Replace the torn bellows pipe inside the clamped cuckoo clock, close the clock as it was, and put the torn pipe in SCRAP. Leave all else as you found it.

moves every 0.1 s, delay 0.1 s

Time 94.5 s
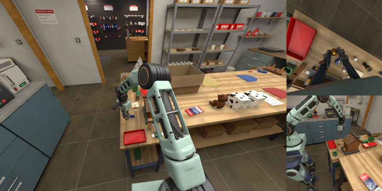C539 R466658385500600500415500553026e512539328

R514449506500488500500
R518450507500487500500
R523453509499487500500
R526454512499487499500
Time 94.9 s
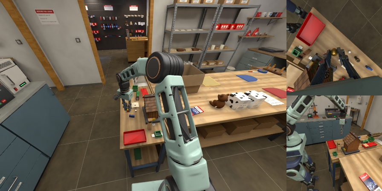C539 R472639388499600501407499537026e520531322

R531459513500487499500
R535462515500487500500
R538467516500488500500
R541471518500488500500
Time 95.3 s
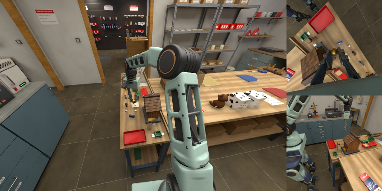C539 R489619395500600500401500516026e528527319

R543475518500488500500
R545478519500489500500
R545482519500489499500
R543485519500490499500
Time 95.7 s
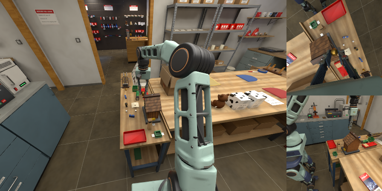C539 R506610402499600500400499501026e537528320

R534488515500492499500
R525492510500495500500
R512496505500497500500
hold
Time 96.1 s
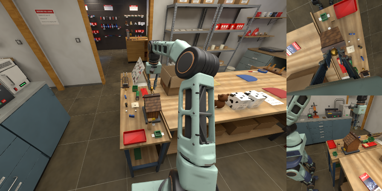C539 R520605408499600500401499490026e541531322

hold
hold
hold
R499503500500494500500e506502502
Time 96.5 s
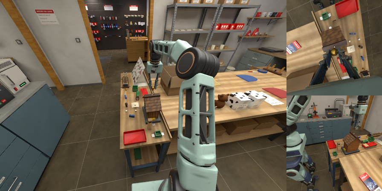C539 R520605408500600500401500489026e540531322

R498507499500488500500e517508505
R499514499500491500500e518509505
R500519500
R499518500
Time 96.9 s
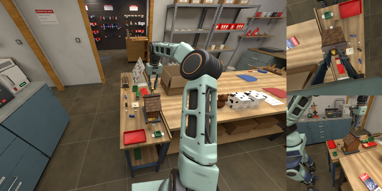C539 R519610408500600500403500478026e546534324

R499514500
R500511500
R500510500
R500506500
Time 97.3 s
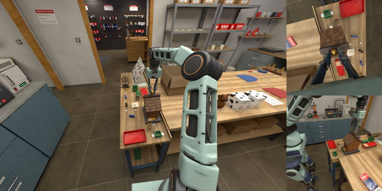C539 R519616408500600500402500478026e547535325

hold
hold
R500502500500510500500
R500502500500523500500
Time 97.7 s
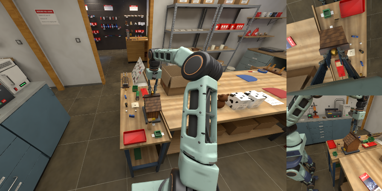C539 R519617408500600500401500484026e546535325

R499502500500537500500
R499502500500547500500
R499502500500552500500
R499502500500552500500
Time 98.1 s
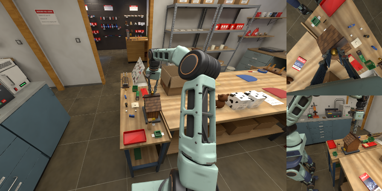C539 R519617408500600500412500547026e543533324

R499501500500552500500
R499501500500552500500
R499501500500553500500
R499501500500552500500
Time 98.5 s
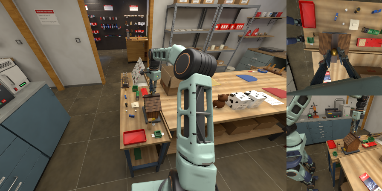C539 R519617408500600500471500596026e538531323

R499501500500552500500
R499501500500552500500
R499501501500552500500
R499501501500551500500
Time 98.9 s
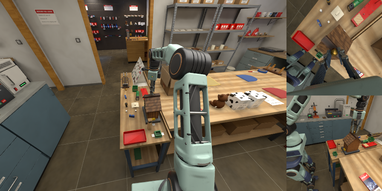C539 R519617408500600500556500583026e533531323

R499501501500551500500
R499501501500552500500
R499501501500552500500
R499501501500552500500
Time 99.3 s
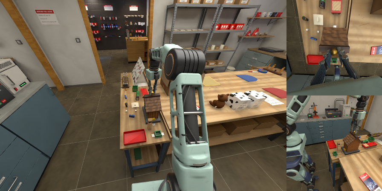C539 R519617408500600500598500518026e529530322

R499501501500552500500
R499501501500551500500
R499501501500552500500
R499501501500552500500
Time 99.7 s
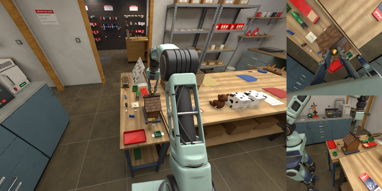C539 R519617408500600500588500452026e524530322

R499501501500552500500
R499501501500551500500
R499501501500551500500
R498501501500552500500
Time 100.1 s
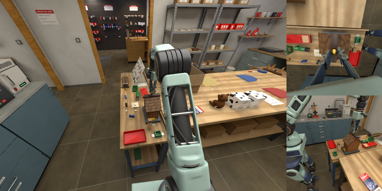C539 R519617408500600500528500404026e520530321

R498501501500551500500
R498501501500551500500
R498501500500552500500
R498501500500552501500
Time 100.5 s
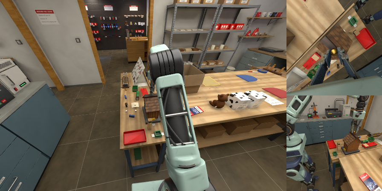C539 R519617408500600500443500418026e515531321

R498501500500552501500
R498501500500551500500
R498501500499552500500
R498501500499548501500
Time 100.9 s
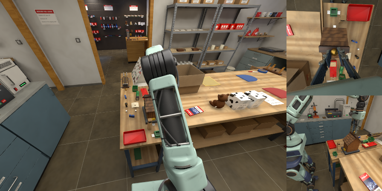C539 R519617408500600500404500472026e511532321

R498501500500530501500
hold
R498501500500501501500
hold
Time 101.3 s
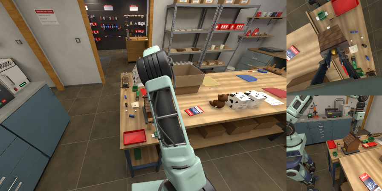C539 R519617408500600500400500499026e509533321

R498501500500499500512
R498501500500497500500
R498501500500493501500
R501500500500484501500
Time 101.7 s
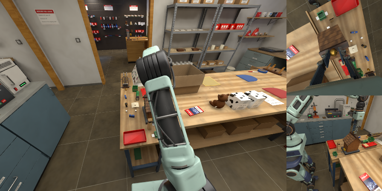C539 R519617408500600500400500491038e509533321

R501499500500472500500
R500499500500459500500
R500500500500450500500
R501500500500447500500
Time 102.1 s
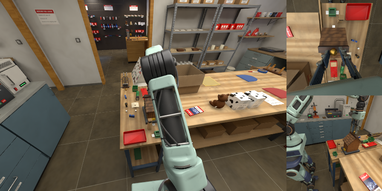C539 R519617408500600500419500441038e513532321

R500500500500446500500
R499500500500445500500
R500500500500446500500
R501500500501446500500
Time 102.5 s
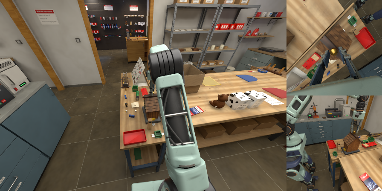C539 R519617408500600500489500401038e518531321

R501500501501445500500
R500500500500446500500
R500500500499446500500
R500500500500446500500
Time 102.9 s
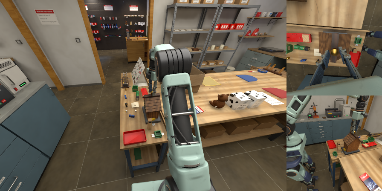C539 R519617408500600500566500425038e522530321

R500500500500445500500
R500500499500445500500
R500500500500446500500
R500500500500446500500
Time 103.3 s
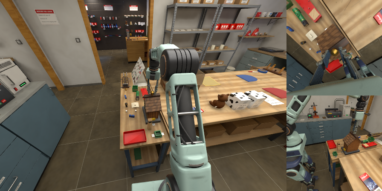C539 R519617408500600500600500509038e527530322

R500500500500446500500
R500500500500446500500
R500500500500445500500
R501500500500445500500
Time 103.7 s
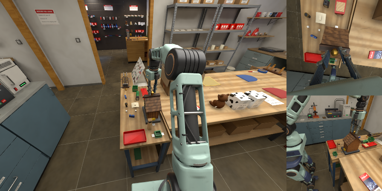C539 R519617408500600500561500579038e531530322

R501501500500446500500e514502502
R500501500500446500500
R500500500500446500500
R499499500500446500500
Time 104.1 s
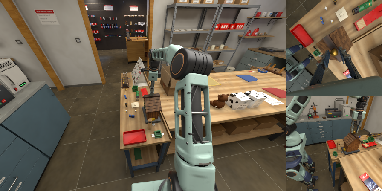C539 R519617408500600500493500600038e537531323

R500500500500446500500
R500501500500446500500
R500500500500446500500
R500500500500445500500
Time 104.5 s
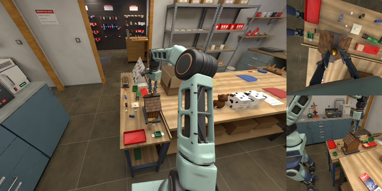C539 R519617408500600500422500563038e541533324

R501500500500445500500
R500500500500446500500
R500500500500450500500
R500500500500469500500
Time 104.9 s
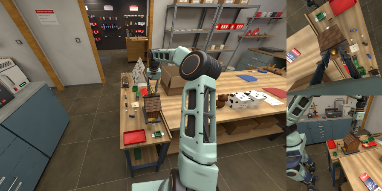C539 R519617408500600500401500487038e546535325

R500500500500489500500
hold
hold
R500500500500503500462
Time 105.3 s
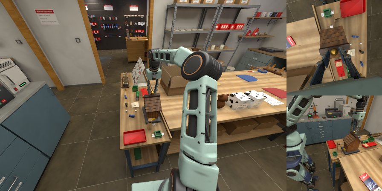C539 R519617408500600500403500478038e546535325

R500500500500507500500
R500500500500516500500
R500500500500528500500
R500500500500541500500
